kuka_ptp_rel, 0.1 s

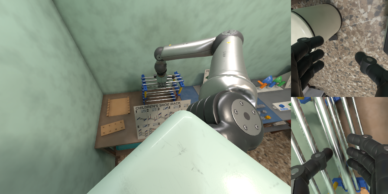R joints 112 72 -131 104 -75 -21 -8, 461 -552 1049, 11 -38 -92, -62 70 -36, 21, tips 0 -20 145, 23 21 147, 0 19 147, -23 19 146. L joints -7 12 -123 26 -12 -21 -108, -193 315 524, -32 25 -91, 50 -77 -39, 50, tips 0 34 145, 23 -33 147, 0 -33 147, -23 -33 147. Torso joints 895. Base. Head -41 52. Camera 108 -52 1615, 47 -41 -78, -66 -75 0

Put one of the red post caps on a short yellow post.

R: GRIP(22.0)
L: GRIP(50.0)
